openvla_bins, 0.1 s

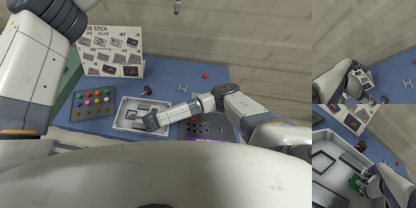R -17 78 721, 0 47 88, 16 -87 47, 7, tips 15 35 124, 24 57 126, 7 57 126, -10 43 56, -22 42 51. L 65 -361 405, 0 47 88, 5 88 -47, 96, tips 15 12 123, 21 -106 124, 4 -106 125, -13 -107 122, -28 -104 102. Base. Head -3 62. Camera 729, 0 -47 -88

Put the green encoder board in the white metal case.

129 130 134 128 129 130 0 128 128 128 128 128 128 128 128 128 128 128 128 128 128 128 128 128 128 128 128 128 255 128 128 128 128 128 128 128 128 128 128 128 128 128 128 128 128 128 128 128 128
